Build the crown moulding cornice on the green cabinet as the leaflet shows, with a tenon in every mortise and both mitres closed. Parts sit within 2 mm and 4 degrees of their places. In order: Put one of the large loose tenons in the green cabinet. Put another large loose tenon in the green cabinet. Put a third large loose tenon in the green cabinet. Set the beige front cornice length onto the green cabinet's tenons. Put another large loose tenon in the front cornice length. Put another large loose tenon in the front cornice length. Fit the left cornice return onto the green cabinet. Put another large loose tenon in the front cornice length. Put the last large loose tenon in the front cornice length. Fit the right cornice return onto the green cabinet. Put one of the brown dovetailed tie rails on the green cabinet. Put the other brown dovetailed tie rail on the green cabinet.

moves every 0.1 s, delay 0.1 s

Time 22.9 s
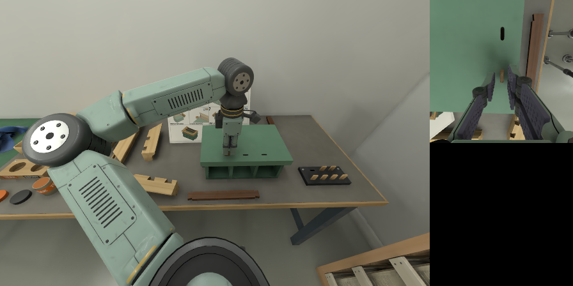C543 R519591345501600506503506400020e438548303

R540480503515500495500
R548489503510500495500e524496524
R554496503506501495500e531505535
R557502503504501495500e536504535
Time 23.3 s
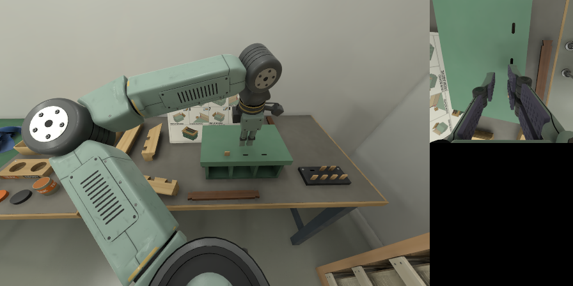C543 R534582346508596526504525403020e444543306

R556505502502501495500e538500530
R556507502501500495500e542510533
R555509502500500495500e543514532
R556511502499501496500
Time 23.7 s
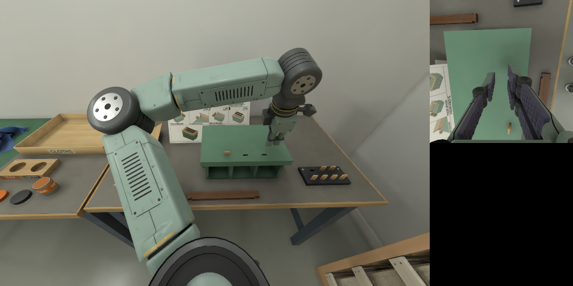C543 R557584347514595529505529404020e461545320

R554511502498501497500
R554513502498501497500
R553515503497500498500
R553518503496500500500
